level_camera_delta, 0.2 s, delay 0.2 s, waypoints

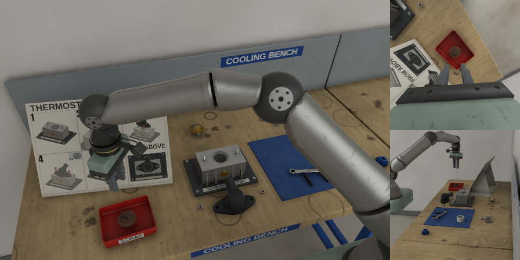R -204 609 501, 0 100 0, -30 0 -95, 28. Camera 1657, -1 66 75, 100 1 0

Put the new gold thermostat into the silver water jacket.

R550500540500487501500
